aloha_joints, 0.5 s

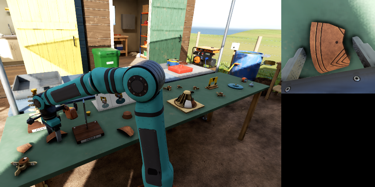R joints -22 4 110 0 65 103, 628 225 17, 0 0 -100, 99 15 0, 87. Base. Camera -176 396 599, 62 -66 -41, -72 -69 3
[-0.379, 0.076, 1.923, -0.002, 1.142, 1.797, 0.80, 0.000, 0.000, 0.000]

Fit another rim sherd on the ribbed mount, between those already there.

[-0.381, 0.076, 1.923, -0.004, 1.142, 1.800, 0.43, 0.000, 0.000, 0.000]
